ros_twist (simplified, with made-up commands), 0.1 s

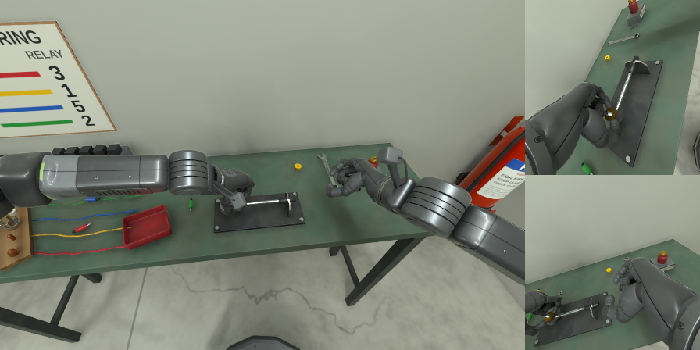R 451 -139 1007, 26 72 -64, 94 -34 0, 15, tips 17 26 106, 17 68 108, 6 44 74, -10 40 66, -22 39 60. L 447 75 913, 0 0 -100, -83 56 0, 12, tips 17 -28 106, 17 -65 108, 6 -43 69, -10 -40 62, -21 -39 56. Head 2 45. Camera 86 2 1404, 69 2 -72, 3 -100 0

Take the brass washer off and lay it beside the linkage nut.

right_twist: {linear: {x: 0.000, y: 0.000, z: 0.000}, angular: {x: 0.00, y: 0.00, z: 0.00}}
right_gripper: {position: 0.015}
right_thumb: {thumb_x: 0.000, thumb_y: 0.000, thumb_z: 0.000}
right_index: {index_x: 0.000, index_y: 0.000, index_z: 0.000}
right_middle: {middle_x: 0.000, middle_y: 0.000, middle_z: 0.000}
right_ring: {ring_x: 0.000, ring_y: 0.000, ring_z: 0.000}
right_little: {little_x: 0.000, little_y: 0.000, little_z: 0.000}
left_twist: {linear: {x: 0.003, y: 0.003, z: 0.000}, angular: {x: 0.00, y: 0.00, z: 0.00}}
left_gripper: {position: 0.000}
left_thumb: {thumb_x: 0.000, thumb_y: 0.000, thumb_z: 0.000}
left_index: {index_x: 0.000, index_y: 0.000, index_z: 0.000}
left_middle: {middle_x: 0.000, middle_y: 0.000, middle_z: -0.010}
left_ring: {ring_x: 0.000, ring_y: 0.000, ring_z: 0.000}
left_little: {little_x: -0.002, little_y: -0.005, little_z: -0.012}
head: {pan: 0.00, tilt: 0.00}
